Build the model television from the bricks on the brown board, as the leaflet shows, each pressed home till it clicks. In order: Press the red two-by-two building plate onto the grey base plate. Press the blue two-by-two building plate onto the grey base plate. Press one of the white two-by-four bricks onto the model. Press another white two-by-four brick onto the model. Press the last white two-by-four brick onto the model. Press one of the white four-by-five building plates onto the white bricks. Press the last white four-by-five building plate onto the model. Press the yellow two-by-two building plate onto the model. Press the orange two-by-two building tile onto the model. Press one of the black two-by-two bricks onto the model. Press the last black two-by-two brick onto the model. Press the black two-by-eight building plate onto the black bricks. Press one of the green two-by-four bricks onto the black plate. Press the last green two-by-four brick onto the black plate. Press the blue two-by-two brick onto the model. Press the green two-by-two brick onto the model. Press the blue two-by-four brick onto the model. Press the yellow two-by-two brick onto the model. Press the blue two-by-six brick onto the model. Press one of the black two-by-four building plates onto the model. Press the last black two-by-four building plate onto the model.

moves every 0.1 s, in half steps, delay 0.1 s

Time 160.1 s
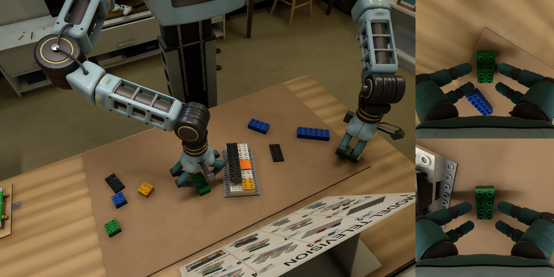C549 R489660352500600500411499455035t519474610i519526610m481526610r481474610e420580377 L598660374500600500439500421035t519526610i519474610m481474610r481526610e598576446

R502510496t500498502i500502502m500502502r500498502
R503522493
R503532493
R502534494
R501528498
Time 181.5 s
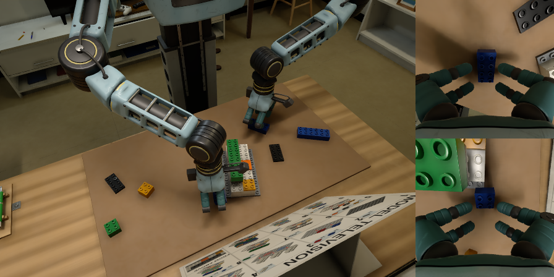C549 R497661339503600501510501400033t519475609i519525609m481525609r481475609e432581375 L535660405500600500450500413036t519526611i519474610m481474610r481526610e595580445

R497516501503500473500
R499520502503500477500
R502518501502500486500
R501514503500500491500
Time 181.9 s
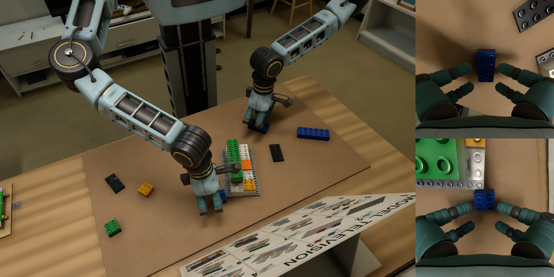C549 R497664339519598502510500401033t519475609i519525609m481525609r481475609e426584377 L535660405500600500450500413036t519526611i519474610m481474610r481526610e595580445

L499500502
hold
R499500502
hold
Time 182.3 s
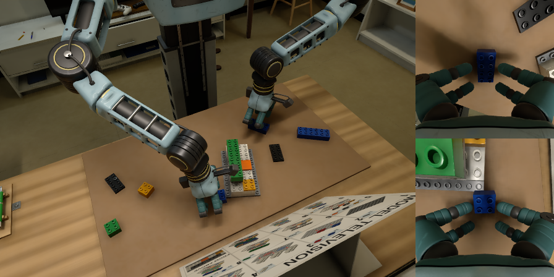C549 R498665339521598502510500401033t519475609i519525609m481525609r481475609e425584378 L535660405500600500450500413036t519526611i519474610m481474610r481526610e595581445

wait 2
R501500503t500512500i500488500m500488500r500512500
R501502503499498502500
Rt500507500i500493500m500493500r500507500
Rt500500497i500497497m500499497r500501497
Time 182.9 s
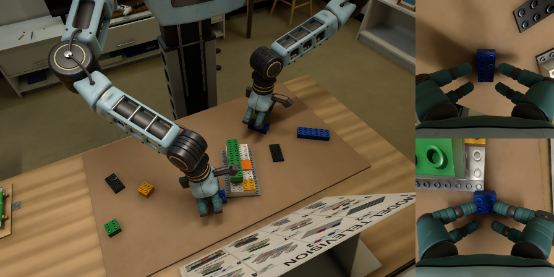C549 R498665339521598502511500401020t519483610i519519610m481516609r481484610e426584378 L535660405500600500450500413036t519526611i519474610m481474610r481526610e595581445

Rt500504497i500493496m500497497r500504497
Rt500505497i500492496m500495497r500505497
Rt500506498r500506498
R501500503i500491496m500496498r500504498
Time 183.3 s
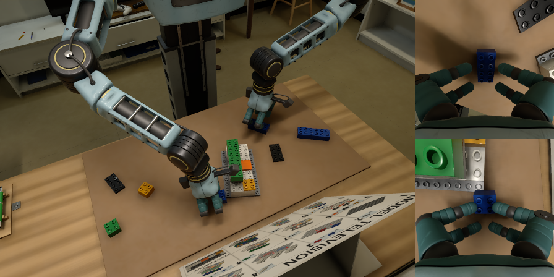C549 R498665339521598502511500401020t519482609i519518609m481513607r481487607e426584378 L535660405500600500450500413036t519526611i519474610m481474610r481526610e595581445

R501492503t500507497m500497498r500503498
R501480503i500489495m500497499
R501458503501500503500
R499436502499500506500t500507496i500487492m500498499r500502499
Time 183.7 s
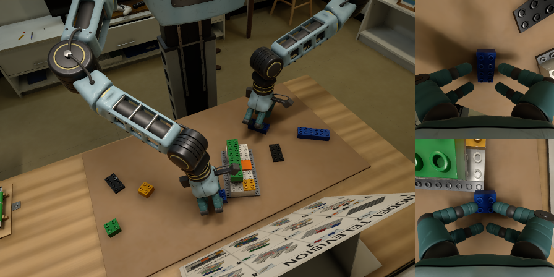C549 R498663339520598502511500401020t519483609i519519610m481509605r481491605e425583377 L535660405500600500450500413036t519526611i519474610m481474610r481526610e595581445

R501414503498500510500
R500402504498500514500t500508495i500486490m500498498r500503498
R506396507498502519500
R514398513499502522500
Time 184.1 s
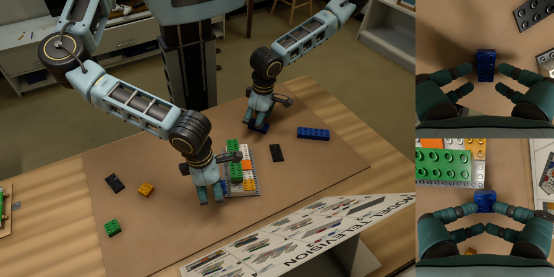C549 R498650339515599501511499401020t519483609i519519610m481508604r481493604e424578376 L535660405500600500450500413036t519526611i519474610m481474610r481526610e595581445

R535418530499506522500t500509494i500484489m500498499r500502499
R551448548498508519500
R554486552500510515500
R546514544500508511500
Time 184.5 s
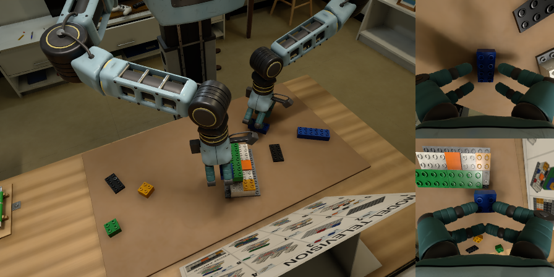C549 R503639344504600500507500400020t519483609i519519610m481507603r481494603e429573373 L535660405500600500450500413036t519526611i519474610m481474610r481526610e595581445

R530528531
R514528517
hold
hold
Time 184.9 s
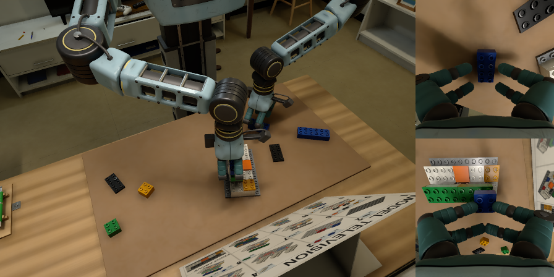C549 R508643348500600500505500400020t519483609i519519610m481507603r481494603e436574373 L535660405500600500450500413036t519526611i519474610m481474610r481526610e595581445

R499502502
hold
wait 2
R498500504496500500500
R500502504491500500500
